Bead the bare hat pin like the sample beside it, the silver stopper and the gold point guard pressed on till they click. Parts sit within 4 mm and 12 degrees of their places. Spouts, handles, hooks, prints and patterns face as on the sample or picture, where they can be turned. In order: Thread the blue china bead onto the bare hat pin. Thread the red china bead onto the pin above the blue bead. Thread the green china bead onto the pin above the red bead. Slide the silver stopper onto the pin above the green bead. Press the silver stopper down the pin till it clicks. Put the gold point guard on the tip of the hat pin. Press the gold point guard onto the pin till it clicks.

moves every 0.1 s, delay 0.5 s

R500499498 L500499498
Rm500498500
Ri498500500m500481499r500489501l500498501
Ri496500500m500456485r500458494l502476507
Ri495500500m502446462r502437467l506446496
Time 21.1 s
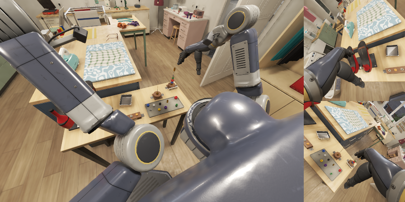C550 R544572366500600500437500578096t515488623i521606624m504606625r487607622l472604602e593580309 L428563321500600500563500423096t515512623i521394624m504394625r487393622l472396602e491562269

Rm502461457r503452448l507440467
Ri498500500m502484471l504464455
Rl501491467
Rm500499494l500501488
Rt500501500i500499500m500500495r500500495l501501494
R497503499500501501500t500509501i500491501
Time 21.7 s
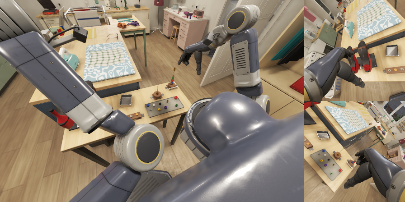C550 R544572366500600500437500578073t515488623i516604624m506547590r489542589l477547595e593580309 L428563321500600500563500423096t515512623i521394624m504394625r487393622l472396602e491562269

R493509498500504502500t500514501i500488501
R487517498499507503500t500515501i500485501
R483524498499509504500t500513500i500486500
R480528497499510504500t500513500i500487500
R479528497499511505500t500513500i500488500
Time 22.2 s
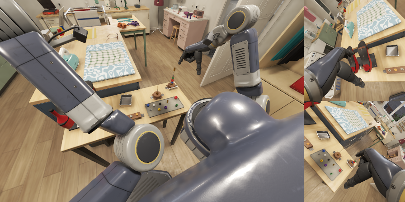C550 R544572366500600500437500578069t515489623i515604624m506543575r490540568l479539561e593580309 L428563321500600500563500423096t515512623i521394624m504394625r487393622l472396602e491562269

R479528497499511505500t500512500i500488500e491524492
R479529497499511505500t500510500i500490500e491523491
R480529498499511505500t500507500i500495500
R479529498498511505500t500502500i500497500
R479528497498510505500t500499500
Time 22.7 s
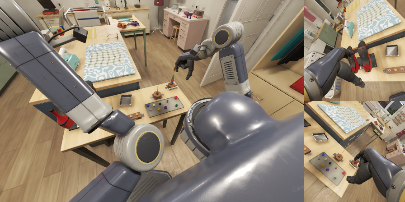C550 R535586365492600498452498587032t515514624i515579625m506543574r490540566l479539560e589592307 L428563321500600500563500423096t515512623i521394624m504394625r487393622l472396602e491562269

R479528497499510505500t501508498i501490498m500500499r500501499l500500499
R479528497499511505500t500501500i499500500m500500501r500501500l500501500
R478529497499511505500t500508499i500493499m500500499r500500499l500500499e482522487
R478528497499511505500t499498501i499504501m500500501r500500501l500500501
R478528497499511505500
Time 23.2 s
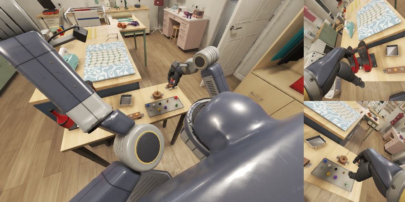C550 R524600365483599497469497595018t515523624i516570625m506543574r490540566l479539560e583605302 L428563321500600500563500423096t515512623i521394624m504394625r487393622l472396602e491562269

R478528497499511505500
R478528497499511504500
R477527497499509504500
R477527497499507503500e481513487
R480523498499504502500
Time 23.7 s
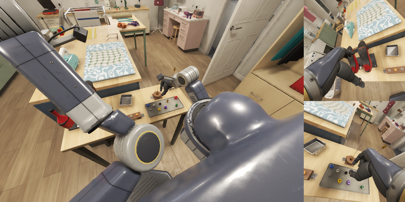C550 R512616364473596499489498599012t515527624i515566625m506543574r490540566l479539559e572618295 L428563321500600500563500423096t515512623i521394624m504394625r487393622l472396602e491562269

R485517498500502501500
R491509498
R497503499
R499500499
hold
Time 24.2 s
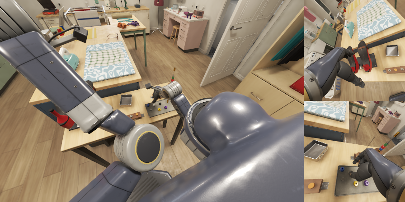C550 R499632363466594502506500600015t515525625i515568626m506543575r490540567l479539560e561627287 L428563321500600500563500423096t515512623i521394624m504394625r487393622l472396602e491562269

hold
hold
hold
hold
R501498498
hold
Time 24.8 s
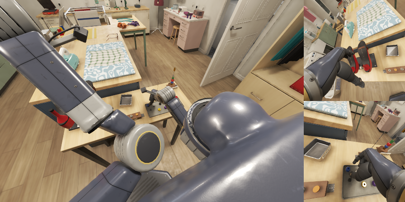C550 R496635363466594503507500600015t515525625i515568626m506543575r490540567l479539560e558628286 L428563321500600500563500423096t515512623i521394624m504394625r487393622l472396602e491562269

R500499498
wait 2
R498502499
R497506498
R495510498
R494512498
R494511499
R496508498
R498504497
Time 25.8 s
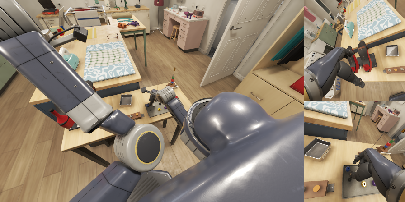C550 R495636363466594503507500600015t515525625i515568626m506543575r490540567l479539560e558628285 L428563321500600500563500423096t515512623i521394624m504394625r487393622l472396602e491562269

R499501495
R499499493e501499498
R499499492e501499497
R500499493e499500496
R500499494e498501496
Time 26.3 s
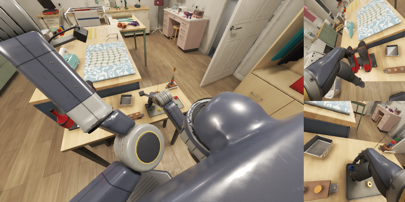C550 R493642363466594503507500600015t515525625i515568626m506543575r490540567l479539560e555630281 L428563321500600500563500423096t515512623i521394624m504394625r487393622l472396602e491562269

R500499497e499500500
R500500501e500500503
R500501502e500499504
R500502502e500499502
Re500499501
